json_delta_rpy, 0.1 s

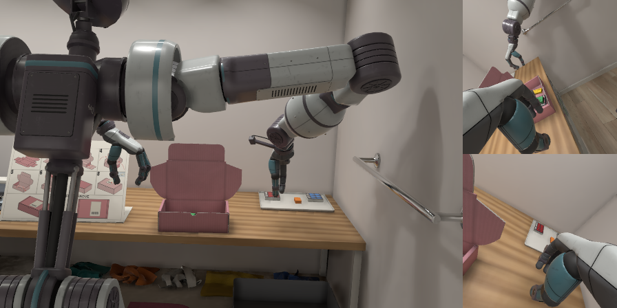R 536 -526 930, -1 0 -100, 98 -19 -1, 38, tips 22 29 153, 30 86 155, 6 87 155. L 431 -30 975, 0 1 -100, -11 99 1, 47, tips 21 -24 153, 30 -92 154, 6 -92 154. Base. Camera -1030 -377 1329, 98 1 -17, 1 -100 3

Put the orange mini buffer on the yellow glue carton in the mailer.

{"right": {"position": {"x": 13.7, "y": -8.1, "z": 0.6}, "rotation": {"roll": 0.0, "pitch": 0.1, "yaw": -4.2}, "grip": 0.31}, "left": {"grip": 0.39}}
